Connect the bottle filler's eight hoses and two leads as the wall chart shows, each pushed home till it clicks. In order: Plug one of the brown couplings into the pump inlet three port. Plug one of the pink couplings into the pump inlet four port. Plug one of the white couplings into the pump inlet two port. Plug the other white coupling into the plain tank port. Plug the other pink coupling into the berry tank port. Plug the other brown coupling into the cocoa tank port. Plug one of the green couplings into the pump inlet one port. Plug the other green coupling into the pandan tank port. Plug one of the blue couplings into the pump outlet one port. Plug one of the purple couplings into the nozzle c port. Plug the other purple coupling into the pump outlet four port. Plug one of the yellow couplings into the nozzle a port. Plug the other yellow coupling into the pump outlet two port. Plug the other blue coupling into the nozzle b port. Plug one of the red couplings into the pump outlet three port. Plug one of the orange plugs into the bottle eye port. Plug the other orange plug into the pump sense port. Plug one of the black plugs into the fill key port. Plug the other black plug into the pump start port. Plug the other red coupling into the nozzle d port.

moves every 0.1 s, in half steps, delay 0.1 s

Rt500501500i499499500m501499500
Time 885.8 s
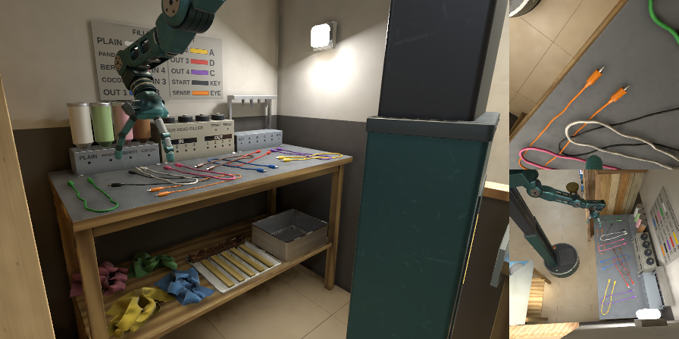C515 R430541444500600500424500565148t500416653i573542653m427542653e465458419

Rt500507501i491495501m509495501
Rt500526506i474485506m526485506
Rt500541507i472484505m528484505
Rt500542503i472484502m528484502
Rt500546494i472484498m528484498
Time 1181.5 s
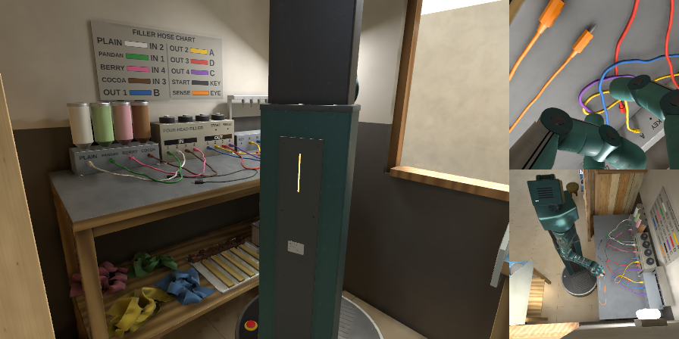C515 R538552545455581537437441551034t500529606i521512653m480511652e562499467

R498500500 B509500500
B521500501
B533500502
B544500502
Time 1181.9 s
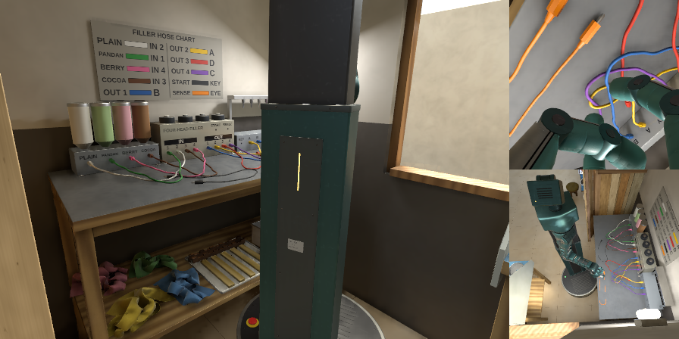C515 R541552547456581538438441552034t500529606i521512653m480511652e564499470

B553500502
B559500502
B562500501
B564500501
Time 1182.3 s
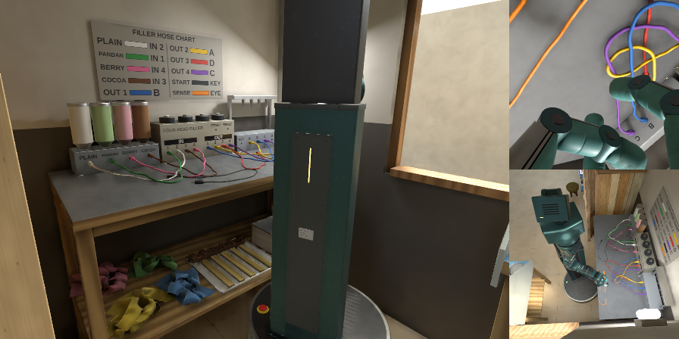C515 R552552567455581538438441552034t500529606i521512653m480511652e575499489

B563500501
B560500501
B554500500
B545500500
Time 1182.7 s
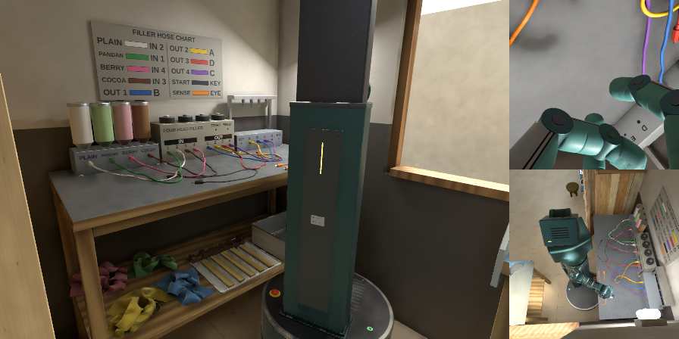C515 R566552591455581538438441552034t500529606i521512653m480511652e589499513

B535500500
B523500500
B511500500
B502500504
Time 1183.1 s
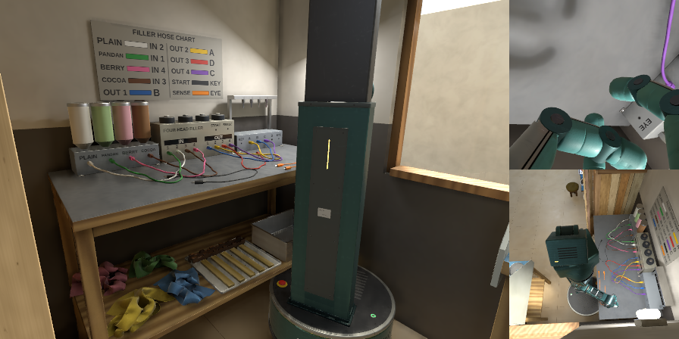C515 R574552606455581537438441552034t500529606i521512653m480511652e597499527

B500500512
B500500525
B500500538
R500502504 B500500550
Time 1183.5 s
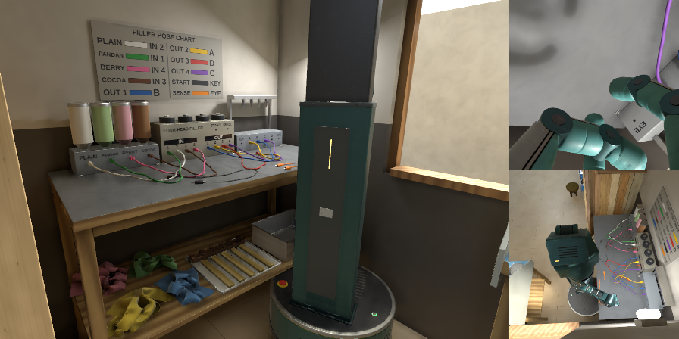C515 R571552605454581536436441550034t500529606i521512653m480511652e597499528

B500500559
B500500566
B500500571
B500500575
